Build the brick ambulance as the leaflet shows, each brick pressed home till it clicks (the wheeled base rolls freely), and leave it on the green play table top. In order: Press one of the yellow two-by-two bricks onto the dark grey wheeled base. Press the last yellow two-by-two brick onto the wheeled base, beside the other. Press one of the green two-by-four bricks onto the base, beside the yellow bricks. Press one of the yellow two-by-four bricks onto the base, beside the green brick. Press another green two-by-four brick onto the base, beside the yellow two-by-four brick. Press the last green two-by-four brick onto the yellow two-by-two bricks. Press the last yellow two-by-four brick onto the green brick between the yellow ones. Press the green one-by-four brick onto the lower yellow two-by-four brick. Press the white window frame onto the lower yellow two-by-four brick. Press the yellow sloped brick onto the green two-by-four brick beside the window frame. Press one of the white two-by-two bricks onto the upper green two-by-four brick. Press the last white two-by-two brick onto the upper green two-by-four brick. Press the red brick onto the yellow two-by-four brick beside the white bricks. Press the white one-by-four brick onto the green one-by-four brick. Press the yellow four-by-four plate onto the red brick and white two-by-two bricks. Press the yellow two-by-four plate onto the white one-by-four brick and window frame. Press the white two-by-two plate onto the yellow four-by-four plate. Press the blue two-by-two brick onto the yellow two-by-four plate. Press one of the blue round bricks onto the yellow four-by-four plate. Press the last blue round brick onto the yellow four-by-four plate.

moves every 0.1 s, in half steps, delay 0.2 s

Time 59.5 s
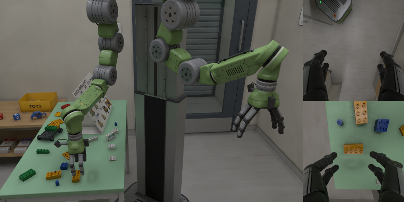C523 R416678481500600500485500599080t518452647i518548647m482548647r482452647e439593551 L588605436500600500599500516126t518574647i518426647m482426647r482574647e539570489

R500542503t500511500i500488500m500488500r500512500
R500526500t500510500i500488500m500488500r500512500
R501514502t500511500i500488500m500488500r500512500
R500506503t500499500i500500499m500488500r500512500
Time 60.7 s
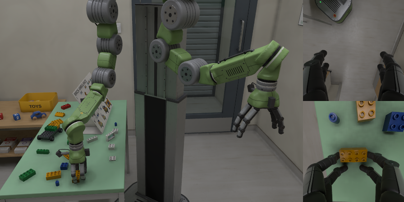C523 R415691481500600499485501599058t518463646i518537646m482522644r482478644e438595548 L588605436500600500599500516126t518574647i518426647m482426647r482574647e539570489

hold
R500498503
R500494503
R498478504
R492462506500502500500
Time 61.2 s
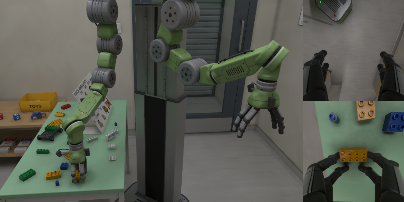C523 R415690481500600499485501599058t518463646i518538647m482519644r482480644e438595548 L588605436500600500599500516126t518574647i518426647m482426647r482574647e539570489

R468454520500516500500
R441458537500534500500
R415466553500548500500
R403474564502558499500
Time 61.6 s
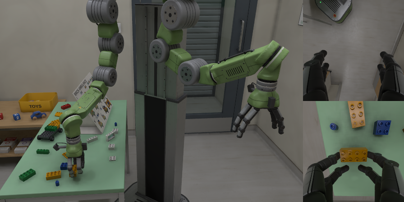C523 R411683484500600499492501600058t518464646i518538647m482519644r482480644e439594551 L588605436500600500599500516126t518574647i518426647m482426647r482574647e539570489

R398478570503562500500
R397482576501562502500
R400486581501562502500
R407488586503562500500
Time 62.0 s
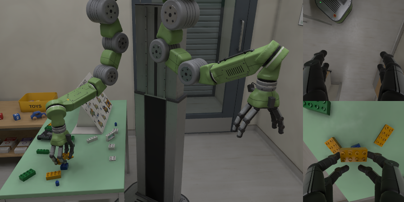C523 R391677497501600499533501594058t518464646i518538647m482519644r482480644e439593554 L588605436500600500599500516126t518574647i518426647m482426647r482574647e539570489

R412488590503562500500
R416490596501562502500
R420494601502564503500
R425496605504564502500
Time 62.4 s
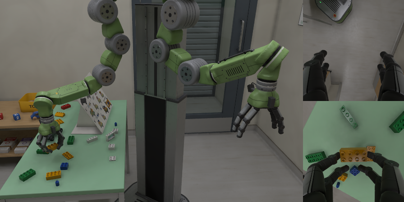C523 R372675515501600498571501571058t518464646i518538647m482519644r482480644e437593553 L588605436500600500599500516126t518574647i518426647m482426647r482574647e539570489

R431498610503562500500
R435500612503562500500
R438502613503562500500
R442504612503562500500
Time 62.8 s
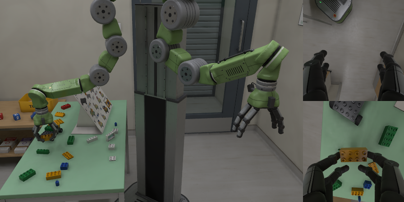C523 R357674537500600499595500532058t518464646i518538647m482519644r482480644e431593554 L588605436500600500599500516126t518574647i518426647m482426647r482574647e539570489

R448508603503556500500
R455512586503546500500
R473522551501528502500
R490532520
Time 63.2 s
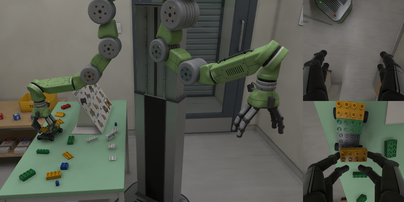C523 R346676559500600499600500491058t518464646i518538647m482519644r482480644e421592556 L588605436500600500599500516126t518574647i518426647m482426647r482574647e539570489

R500524503
hold
hold
hold
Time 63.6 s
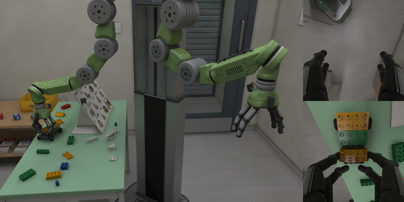C523 R343681564500600499599500483058t518464646i518538647m482519644r482480644e416592558 L588605436500600500599500516126t518574647i518426647m482426647r482574647e539570489

R501500509503500500500t500515497i500477495m500496499r500505499
R502502516t500525494i500463489m500482493r500519493
R502504513t500535488i500450479m500470484r500530484
Rt500536487i500450478m500475486r500525486
